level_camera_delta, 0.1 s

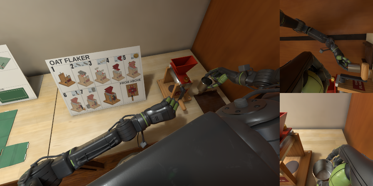R 361 508 414, -58 82 4, 7 0 100, 34, tips 15 14 124, 15 80 125, 6 45 63, -10 43 56, -22 42 51. L 136 456 257, 50 31 81, -79 55 28, 0, tips 21 -44 80, 17 -48 125, 6 -44 74, -10 -40 66, -23 -39 60. Base. Head -29 56. Camera 1420, 0 83 56, 100 0 0

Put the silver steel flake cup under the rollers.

R488501466500481500485t501513498i501488499m500500500r500500500l501499501 L500500500t500500500i499499501m500500501r500500500l500500501
